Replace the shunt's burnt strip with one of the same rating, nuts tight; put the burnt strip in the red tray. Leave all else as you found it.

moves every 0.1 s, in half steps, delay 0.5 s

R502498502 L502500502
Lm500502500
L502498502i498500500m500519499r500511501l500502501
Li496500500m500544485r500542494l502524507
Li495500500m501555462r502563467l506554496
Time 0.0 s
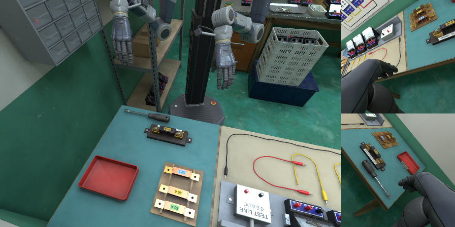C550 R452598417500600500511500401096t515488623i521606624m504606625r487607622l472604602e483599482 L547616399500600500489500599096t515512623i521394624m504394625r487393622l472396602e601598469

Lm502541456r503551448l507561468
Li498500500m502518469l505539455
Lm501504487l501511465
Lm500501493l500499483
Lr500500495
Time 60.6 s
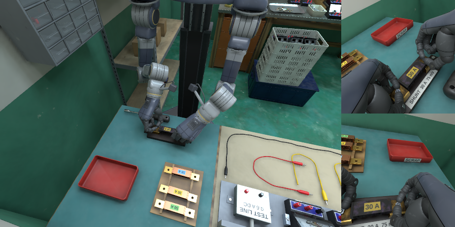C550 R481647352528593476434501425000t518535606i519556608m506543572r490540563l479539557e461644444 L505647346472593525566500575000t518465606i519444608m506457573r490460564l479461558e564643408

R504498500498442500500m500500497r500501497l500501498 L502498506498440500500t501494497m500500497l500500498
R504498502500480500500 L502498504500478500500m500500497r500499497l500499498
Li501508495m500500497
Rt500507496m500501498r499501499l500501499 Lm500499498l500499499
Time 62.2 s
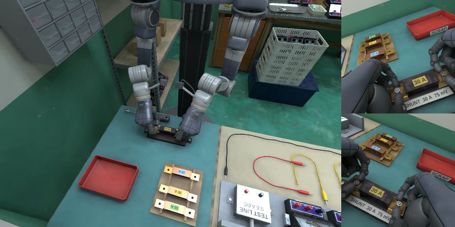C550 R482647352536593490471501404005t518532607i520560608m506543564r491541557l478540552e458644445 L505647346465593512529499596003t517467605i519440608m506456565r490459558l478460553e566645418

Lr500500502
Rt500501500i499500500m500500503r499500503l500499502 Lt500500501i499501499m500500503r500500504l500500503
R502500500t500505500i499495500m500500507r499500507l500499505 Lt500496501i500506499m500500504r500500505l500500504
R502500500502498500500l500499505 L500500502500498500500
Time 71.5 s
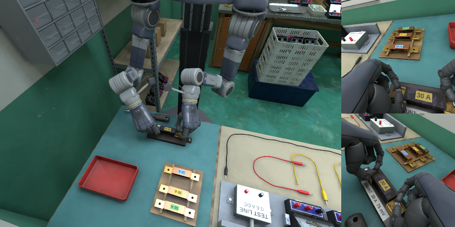C550 R481646352535593512533500406000t518535606i520556608m507543564r490541558l478541552e447640435 L505646345465593487467501594000t518464606i520444608m507456563r490459557l479459552e564645417

R500500504500602502500t500499500 L498500496500600502500
R500498504498592500500 L498498496498592502500i500498500m500500501r500500501l501500501
R500496502498556500500 L500496498498556502500i499499499m500500505r500500502
R500496500i500501500 Ll500500502
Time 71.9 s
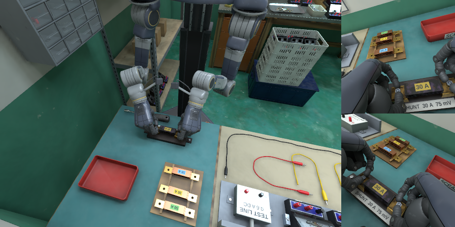C550 R482647352538593498491501400001t518534606i520557608m507543564r490541558l478541552e454643441 L505646346464593504510499600001t518465606i520442609m507457564r490460558l478460552e567645419

R500498502500502502500 Lr500500502
Lr500500502l500500502
R502498502500500500500
Li500499501
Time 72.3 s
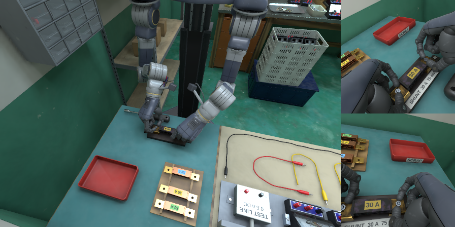C550 R481647352527593474430501429004t518533606i520560608m507543564r490541558l478540552e460645444 L505646345474593526571500571004t518467606i520439608m507457565r490460558l479460552e564643408

Ll501500501
Rt499505500i499494499m499500510r500499508l501499507 Lt500495500i500504500m499500505r500500505l501501505
R500500500500498500500 Li500505500
L500500502500498500500i500505500
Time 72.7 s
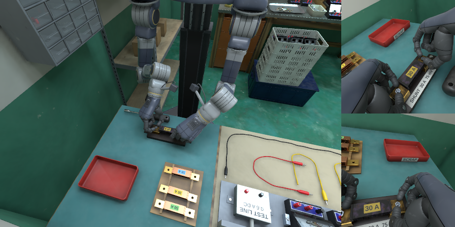C550 R481646352526593473427500432005t518533606i520561608m507543564r490541558l478540553e460644443 L505646346474593527573500568004t518467606i519439608m507457569r490460561l478460555e564642406

R500500502500498500500t500498500i500499500l500500502 Lt500503500i500505500l500500501
R500502502500498500500t501500498i501497498m500501500 L500500500500498500500t500503500i500501500
R500502502500498500500t501503497i501494496m500500497r500500497l500500497 Lt500499499i500503498m500499500r500500499l500500499
R502500502500488500500i501495497l501500497 L502498502500488500500t501495497i501505496m501500497r500500497l500500497
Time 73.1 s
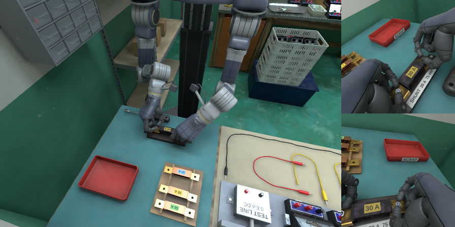C550 R481646352526593473427500431000t518535606i519558608m506543570r490540562l479539556e460644443 L505646346474593527573500568001t518465606i519440608m506457572r490460564l479461558e564642406

R502500502500454500500t500502500i500497499m500500497 L502498504500452500500t501493497i501507496l501500497
R502500500500420500500m500500497r500500497l501501498 L504500506500420498500t501496498i501505497m500500497r500500497
R502500498500404500500m500500497l500500498 L504500506500406500500t500495498i501506497m500500497r500500497l501499497
R502500498498400500500t500503499i501496498m500500497r500500497l500500498e453488470 L502500506500402500500t500494497i501507496m500500497r500500497
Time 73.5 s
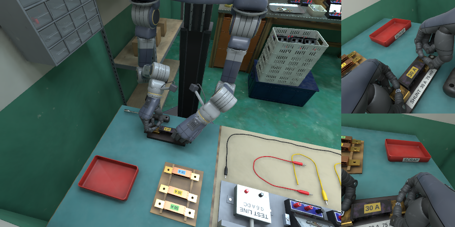C550 R481647352526593473428500430000t518535605i519556608m506543574r490540566l479539560e460644443 L505646345474593527572500569001t517466606i519444608m506457574r490460566l479461560e564643407

R502500498498400500500t500504498i501495497m500500497r500500497l500500498 L502500508500400500500t501493497i502508496m500500497r500500497l500500498
R502500498498410500500i501494497m500500497l500501498 L502500506500410500500m500500497r500500497l500500498
R502498500498448500500t500505497m500500497r500501498l500501498 L500498504498446500500m500500497l500500498
R500498502500484500500t500506497i501493497r499501498l500501498 Lm500500497r500499498l500499498
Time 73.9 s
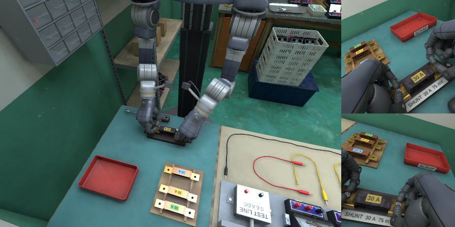C550 R481647352535593487463501407000t518535606i519557608m506543570r491540562l479540556e460645446 L505646345466593514537499593000t518465606i519444608m506457570r490460563l479461557e565644414

R502498502m500501498
Rt500508496i501492496r499501499 L500500502500500500500
Lm500499499r499499499l500499499
hold
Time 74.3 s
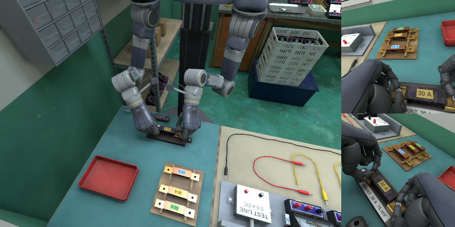C550 R482647352535593511531500405000t518535606i519556607m506543566r491540559l479540553e448641436 L505646345464593489471500596000t518464606i520444608m507457566r491460559l479461554e565645418

R500500502500506500500t500505497i501494497r500501499l500501499 L500500502500506500500t500495498i500506497
R500500504500532500500t500502499i500498499r500500499l500501500 L500500502502532500500t500499499i500502499m500501500r501500500
R500500506500560500500t500499500i500501500r500499500l500499500 L500500500502560500500t500501500i500499500m500501501r501501501l500501501
R500500506500582500500t501497501i500502500r500499501l500499501 L500500500500582500500t500503500i500498500
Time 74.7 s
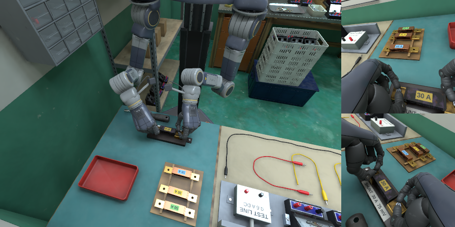C550 R482646352535593513533500406000t517535606i519556608m506544563r490541557l478541552e447640435 L505646345465593487467500594000t518464606i520444608m507457564r491459558l479460552e564645418

R502500506500596500500t501496501i500503500 L500500500500596500500t500504501i500496500
R502500506500600500500 L498500498498600500500t500502500
R502500504500600502500t500500499 L498498496498602502500
R500498502498580502500 L498496498500580502500i500498500m500500503r500500502l501500502
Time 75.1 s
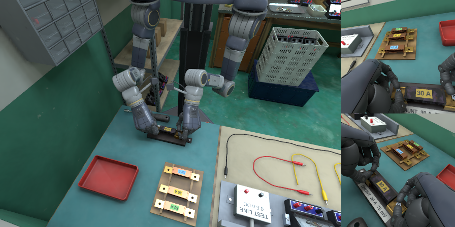C550 R482646352537593507517500401000t517535606i519556608m506544563r490541556l478542551e449641437 L505646345463593495484499599000t518464606i519444608m507456563r490459557l478459551e565645418

R500496500496538502500 L500496500500538502500i499499500m500500506r499500504l501501504
R500496502500510500500t499500500i499501499m500499502r500500502l501500501 Lm500500506r499501503
Rt500500501
Ri500501500m500499504l501499502 Lr500500502l500500502
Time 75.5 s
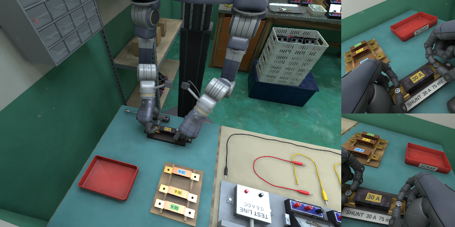C550 R482647352532593482448501415006t518532606i518560608m506544563r490541557l478541552e460645446 L505647346469593520553499585004t518467606i520440608m507457564r491460558l478460552e565644414

Rt500504501i500496501m500500510r500500507l501498507 Lt500495500i500505499m500500504r500499505l500500504
R502500502500498500500t500505500 L500500500500498500500l500500503
R500500502500496500500i500495500m500501506 Li500505500
R500500502i501494499l500500501 L500498502498498500500t500503500i501505500
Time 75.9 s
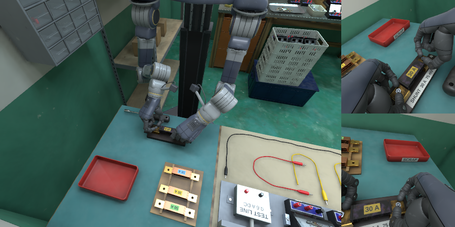C550 R481646352526593472427500432004t517533605i518560607m506544564r490540558l478541553e460644443 L505646346475593528573500568004t518467606i519439608m507457570r490460561l479461556e564642406

R500500502500498500500t500499499i500497498 L500500502498496500500t500501499i500502499
R500502502500498500500t500502498i501495497m500500498r500500498l500501498 L500500504t501498498i501504497m500500498r500500498l500500498
R502502502500488500500t500503497i501495496m500500497r500500497l501500497 L502500504500490500500t501494497i501506496m500500497r500500497l501500497
R502500502500454500500t500506497i501494497m500500497l501500497 L502500504500454500500i501505497m500500497
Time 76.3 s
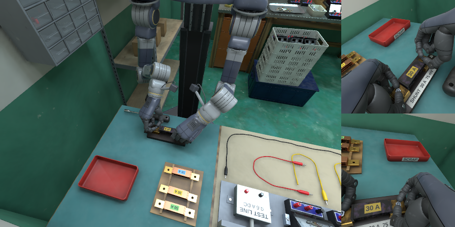C550 R481646352526593473427500431000t517536606i518558609m506543574r490540565l479539559e460644443 L505646346474593528573500569000t518464606i518443608m507457574r490460566l479461559e564642406

R502500500500420500500i501493497m500500497r500500497l501500497 L504500506502418500500t500494497i501507496m500500497r500500497l501499497
R500500498500404500500t501507497m500500497r500500497e474496495 L504500506500404500500t500492497m500500497r500500497
R502500498498400500500i502491496m500500497l500500498 L502500506500402500500i502508496m500500497l500500498
R502500498498400500500m500500497r500500497l500500498 L502500506500400500500m500500497r500500497l500500498
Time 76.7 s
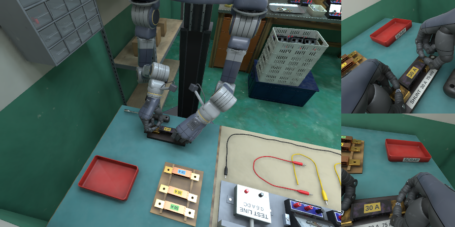C550 R481647352527593474429500429000t518535606i519556608m506544573r490540565l479539558e460644443 L505646345474593526571500571000t518465606i519444608m507457573r490459565l479461558e564643407

R504500498498410500500 L502500506500410500500m500500497l500500498
R504498500498446500500m500500497r500501497l500501498 L500498504498446500500m500500497r500499497l500499498
Lm500500497r500499497l500499498
R504498502500498500500m500500497l500501498
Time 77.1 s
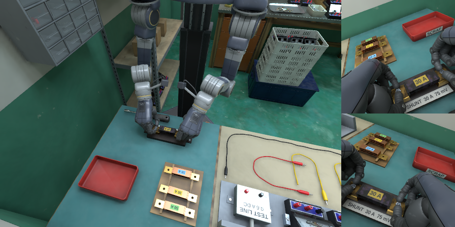C550 R481647352537593494482501402000t518536606i518557608m506544569r490540561l479539555e458644445 L505646345464593507519500598000t518464606i518443608m507457569r490460561l479460555e566645417

Ri501493496m500501498r500501499l500501499
R502500504500506500500t501505498i501495497 L502500502500506500500t501495497i500506496m500499499r500499499
R502500504500532500500t500501499i500498499m500500501l500500501 L502500502502532500500t500499499i500502499m500499500r500500501
R502500506502560502500t500499500i500501500r500499501 L500500500502560500500t500501500i500499500m500500501r500500501
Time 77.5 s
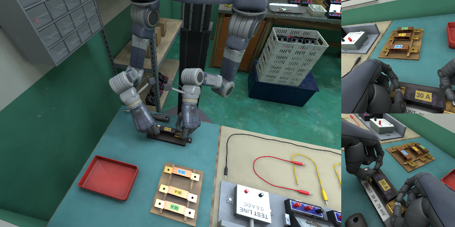C550 R481646352535593512533500406000t518536606i520556609m506544566r490541558l479540553e447640435 L505646345465593487467501594000t517464606i520444608m507457566r490459558l479460553e564645418

R502500506502584502500t500497501i499502500 L500500500500582500500t500503500i501498500
R502500506500598500500t500496501i499504500 L500500500500596500500t500504502i500496500
R500500506498602500500t500497500i500503500 L500500498500600502500t500502500
R500500504500602502500t500500499 L498498496498600502500
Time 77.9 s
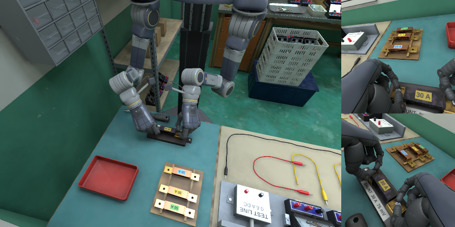C550 R481646352536593511529500404000t518536606i520556609m506545564r490542557l478541551e448640435 L505646345464593489472500596000t517464606i519443608m507456564r490458557l478459551e565645418

R500496502498580502500 L498496496498578502500i499499500m500500503r500500502l500500503
R500494500496540502500t500501500 L500496498498538502500m500500506r500502503l500501503
Ri499502499m500500502r500500501l500499501 Lm500500505r500502503
R500498504500502500500 Lr500500502l500500502
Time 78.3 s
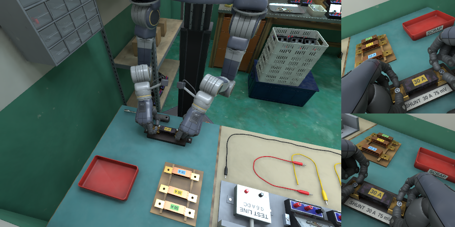C550 R482647352536593488466501406004t517533606i519560609m506544565r490541558l478541552e458644445 L505647346466593514535499593003t517467607i520440608m507456565r490459558l478459552e566645417

Ri499501500m500499502r500500502 Lr500500502l500500502
Rr500500501l501500501
Rm500500501 L500500502r500500501
Ll501501501
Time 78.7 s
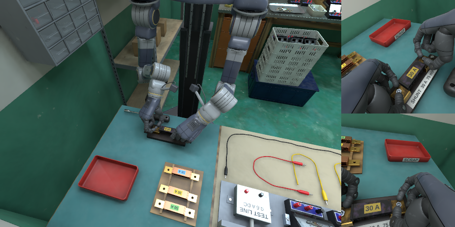C550 R481647351526593473427500431004t517533606i520560609m506544565r490541558l478541552e460644443 L505646345474593527573500568004t517467606i519439608m507457569r491460560l478460554e564642406

R500500502
hold
hold
R500500500500498500500t500503500i500495499m500500507r500500506l500499506 L500500502502500500500t500496501i500505500m499500504r499500504l500500503
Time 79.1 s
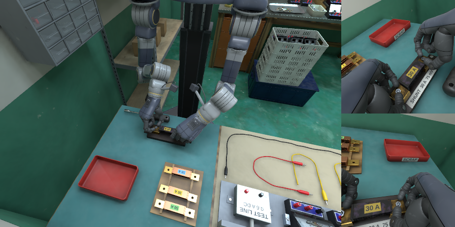C550 R481646352526593473427500432005t517533606i518562608m506543567r490541560l479540554e460644443 L505646346474593527573500569004t517467606i519439608m507457570r491460562l478460556e564642407

Rt500504500i500494499
R500498502500498500500m500500505 L500498502500498500500t500496500i500506499m500500503r500500503l500500502
R500498502500498500500t500498500i500495500 Lt500502500i500506500
R500498502500498500500t500499499i500499499 L500500502500498500500t500502499i500502499
R500500500500492500500t501502498i501496497m500500498r500500499l500501498e492500502 L502500502500492500500t501498498i501504497m500500499r500500498l500500499
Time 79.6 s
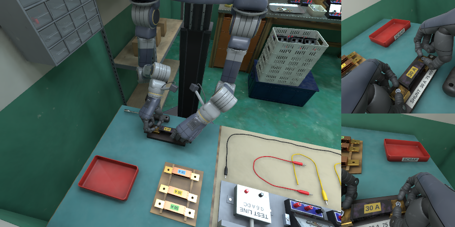C550 R481647352526593473427500431005t517533606i518562608m506544568r490541560l479540554e460644443 L505646346474593527573500569004t517467606i519439608m507457570r491460563l479461557e564642407

R500500500500458500500t501506497i501494496m500500497r500500497l501500497 L504500504500458498500t501494496i502506495m500500497r500500497l501500497
R500498500500422500500t501506497m500500497l501501497 L504500504500422498500t501493496i502507495
R500498500500406500500t500508497i501493497m500500497r500500497l501501497 L504500506500404500500t500493497i501509496m500500497r500500497l501499497
R500498498500402500500m500500497r500500497 L504500506500400500500m500500497r500500497l501500497
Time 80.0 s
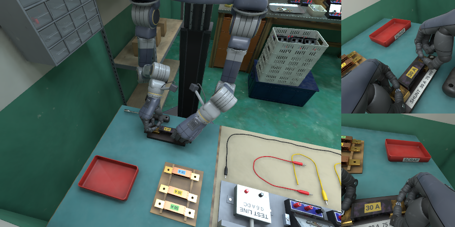C550 R481647352526593473428500430000t517535606i518557608m506543574r490541566l479539560e460644443 L505646346474593527572500569000t517464607i518443609m506457574r490460566l479461560e564642407

R502500498498400500500m500500497l500500498 L502500506500402500500m500500497r500500497
R502500498498406500500m500500497r499500497l500500498 L502500506500408500500i502509495m500500497r500500497l500500498
R502498500500442500500 L502500506498442500500
Rm500500497r500501497l500501498 L502500504498478500500m500500497r500499497l500500498
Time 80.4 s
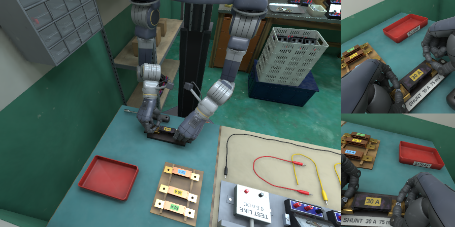C550 R481647352533593483454501411000t518535605i519556607m506543571r490541563l479539557e459645446 L505646345468593518547499588000t518465606i520444608m507457572r490460564l479461557e565644414

R502500502500498500500
Rt500505498i501495497m500500497r500501498l500501498 Lt500495497i501506496m500500497l500499498
R500500502500504500500t500503498i501497498 L502500502502506500500t500496498i500505497l500499499
R500500504500528500500t500501499i500499499m500500501r499500500l500499500 L500500502502530500500t500499499i500502499m500500501l500500501
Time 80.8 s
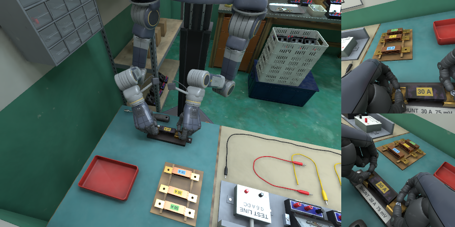C550 R482647352536593509525500403000t518535606i519556608m507544568r490541560l479540555e449641437 L505646345464593492476499597000t518465606i518444609m507457568r491460560l479461554e565645418

R500500504500558500500t500499500i500501500r500500501l500499501 L500500502500558500500t500501500i500499500r500500501
R502500506500582500500t500497500i500502500 L500500502500582500500t500503500i500498500
R502500506500594500500t500496501i500503500 L500500500500596500500t500504500i500497500
R502500506500600500500 L498500498500602500500t500502500i500498500
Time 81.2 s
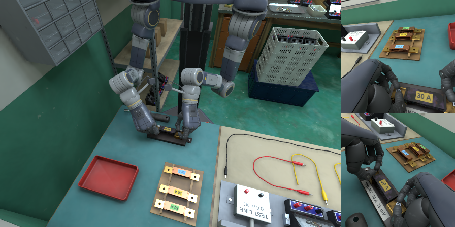C550 R482646352535593512533500406000t518535606i519556608m507544565r490541557l478541552e447640435 L505646345465593487467500594000t518465606i519444609m507457565r491460557l479460552e564645417

R502500504500600502500t500500501 L496500496498602502500i500498500
R500498502500582502500t500501500e491496470 L498496496498582502500
R500496500498542500500i499502500m500500501r500499501l500500501 L500496498498542502500i500498499m500500503r500500502l500500502
Rm500500504r500498503l500500503 L500498502m500500505l500501504
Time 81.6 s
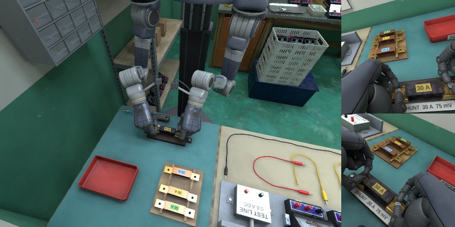C550 R482647352537593498494500400002t518534606i519558608m507544565r490541558l478540553e455644443 L505646346463593503506499600001t518465606i519442609m507457566r491460558l479460553e567645419

Rm500500506r500498503 Lm500500505
Rr500500502 Lr500500502l500500502
Rm500500502r500500502l501500502 Lm500500502l500500501
Rt500505500i501495500m500500503r500501505l501499504 Lt500495500i500505500m500500503r499500505l500500503
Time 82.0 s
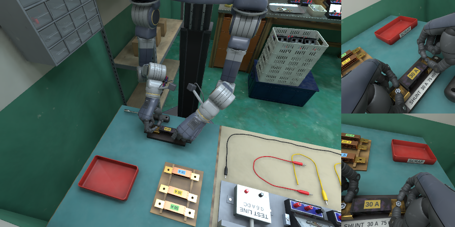C550 R481647352527593474431500428005t518532607i518560608m507544566r490541558l478540553e460644444 L505646346474593526570499572004t518467606i519440609m507457566r491459558l479460553e564643407

R502500502502500502500 L500498502500498500500
R502498502502498502500t500504500i501495500 L500498502500496500500i500505500
R500498502t500497500i500495500 Lt500503500i500505500
Rt500498499i500498499 L500500502500498500500t500503500i500501500
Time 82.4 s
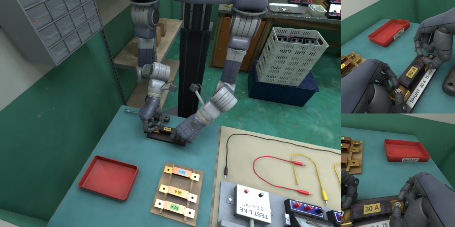C550 R481646352526593472427500431005t518533606i518562608m507543571r490539561l478540555e459644443 L505646346475593527573500568005t518467606i519438608m507457571r491460561l478461557e564642406

R500500502500498500500t501502498i501496497m500500498r500500498l500500498 Lt500499498i500503498m500500499l501500499
R502500502500478500500t501506496i502494495m500500497r500500497 L502500504500478500500t500495497i501505496m500500497r500500497l501500497
R502500500500440500500m500500497l501500497 L504498504500440500500t501493497i502506496
R502498500500410500500t500507497i501492496m500500497r500500497 L504498506500410500500t501494498i501506497m500500497r500500497
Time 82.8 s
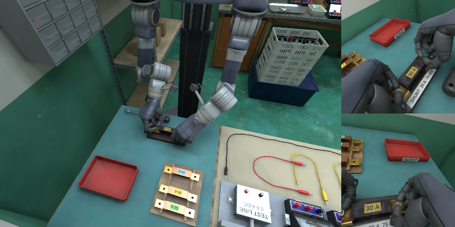C550 R481646352525593474428500431000t517536607i519558608m507543574r490540566l479539559e459644442 L505646346474593527572500569000t518464607i519443608m507457574r490460565l478461560e564642406

R502498498498400498500m500500497r500500497l501501498 L504500506500400500500t501494497i501507496m500500497r500500497l501499497
R502498498498398500500m500500497l500500498 L504500506500398500500m500500497
R502500498498398500500m500500497r500500497l500500498e428474443 L502500508500398500500m500500497r500500497
R502500498500418500500 L502498506500416500500m500500497r500499497l500500498
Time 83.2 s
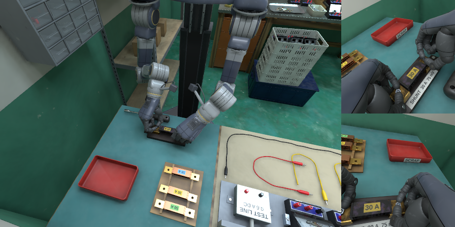C550 R481647352527593476433500426000t518535606i519556608m507543572r490540564l479539558e459644443 L505646345472593525567500574000t517465606i519444608m507457573r490460565l479461559e564643408

R502498500500458500500m500500497r500501497l500501498 L502498504500456500500m500500497l500500498
L502498504m500500497r500499497l500500498
Lt500493497i502508496l500499498
Rt500505498i501495497m500501498r499501498l500501498 Lm500499498r500499498
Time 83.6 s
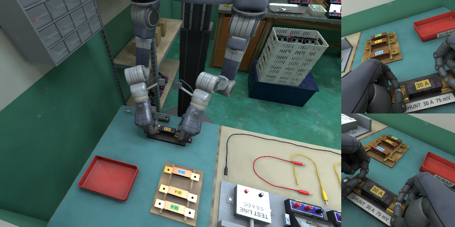C550 R482646352537593500499500400000t518535606i519556608m507543568r490540561l479540555e454643441 L505646345463593501501499600000t518464606i519443608m507457569r490460561l479460555e567645419

Rt500503498i501497498r499501499
Rm500501500l500501499
R504500504r500501501l500500501
hold
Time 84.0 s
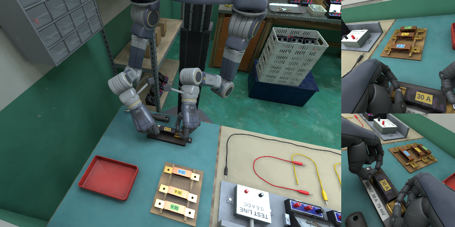C550 R482646352535593514536500407000t518535606i519556608m507544565r491541558l479541553e445639434 L505646345465593487463500593000t518464606i519444608m507457565r490459558l479460553e564645417

Rt500504499
Rt500505498i501495497r500500499l501500500
Ri501494497m500500499l500500499
Ri501495498 Lt500495497i500507496m500499500r500499500l500499500
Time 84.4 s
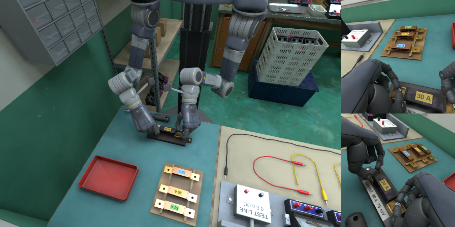C550 R482646352535593513536500407000t518535606i519556608m507544563r490542556l478542551e445639434 L505646345465593487464500593000t518464606i520444608m507456563r490458556l478459551e564645417

R504500504500508500500t500502499i500498499r500501500 L500500502500510500500t500498499i500503499m500499500
R502500506500520500500t500499500i500501500m500500501r500500501l500500501 L500500502500522500500t500501500i500499500m500501500r500501500l500501500
R502500506500548500500t500497500i499502500m500500501 L500500502500550500500t500502500i500498500m500501500r500501500l500501500
R502500506500580500500i500503500 L500500500500580500500t500504502i500496500
